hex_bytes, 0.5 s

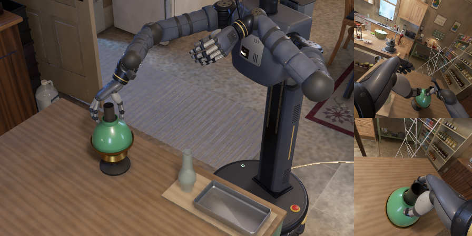R -244 1053 1338, 7 95 -30, -97 0 -25, 70, tips 15 4 125, 21 89 126, 4 90 125, -12 91 122, -28 93 108. L 61 770 1339, -88 47 10, 18 13 97, 57, tips 15 -12 124, 21 -84 126, 4 -85 125, -12 -85 122, -28 -87 109. Camera 1288, 0 62 79, 100 0 0

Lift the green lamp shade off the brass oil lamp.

8038018128008008003F48008008008008008008008008008008008008008008007F37EA805800800800605800800800800800800800800800800800800800800800
